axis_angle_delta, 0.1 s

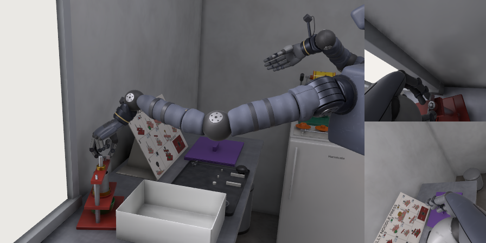R 458 110 503, 38 84 -38, 81 -50 -30, 96, tips 15 -12 123, 21 106 124, 4 106 125, -13 107 122, -28 104 102. L 488 785 189, -1 0 -100, -15 -99 0, 19, tips 17 -28 123, 23 -64 125, 6 -62 123, -10 -40 61, -21 -40 55. Base. Camera -732 1150 711, 84 -46 -30, -47 -88 4

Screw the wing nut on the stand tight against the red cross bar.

right position: 0.0 0.0 0.0; thumb: 0.0 0.0 0.0
left position: 0.1 0.0 0.1; rotation: 0.01 -0.03 -1.00 8.5; gripper: 0.2; thumb: -0.2 -1.1 -0.3; index: -0.1 1.1 -0.3; middle: 0.0 0.5 -0.1; ring: 0.0 0.0 -0.2; little: 0.0 0.0 -0.2
base: 0.0 0.0 0.0
